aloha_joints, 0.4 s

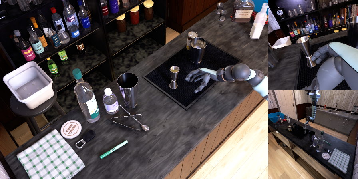R joints -8 -1 125 -32 -64 85, 467 196 96, 26 71 -66, 93 -37 -3, 74, tips 15 3 125, 25 91 125, 5 94 125, -15 92 121, -37 91 108. Torso joints 512. Base. Camera 1 905 1088, 51 -38 -77, -67 -74 -8
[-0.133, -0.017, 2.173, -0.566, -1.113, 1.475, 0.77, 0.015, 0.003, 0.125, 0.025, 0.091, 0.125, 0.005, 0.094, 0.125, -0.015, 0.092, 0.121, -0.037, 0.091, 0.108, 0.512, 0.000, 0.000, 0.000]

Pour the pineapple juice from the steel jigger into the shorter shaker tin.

[-0.125, -0.109, 2.113, -0.275, -0.799, 1.410, 0.72, 0.015, 0.005, 0.124, 0.024, 0.089, 0.125, 0.005, 0.090, 0.125, -0.015, 0.089, 0.121, -0.036, 0.088, 0.109, 0.512, 0.000, 0.000, 0.000]
